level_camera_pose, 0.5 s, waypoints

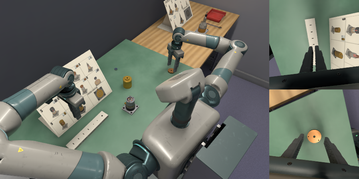R 270 901 1026, 0 100 0, 41 0 -91, 67. L -267 765 519, 0 100 0, -81 0 59, 7. Camera 1802, 1 74 67, 100 -1 0
R568725507500600500541500409067 L433691380500600500419500559007

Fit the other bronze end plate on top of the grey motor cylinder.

R568732506 L433691380500600500419500559009
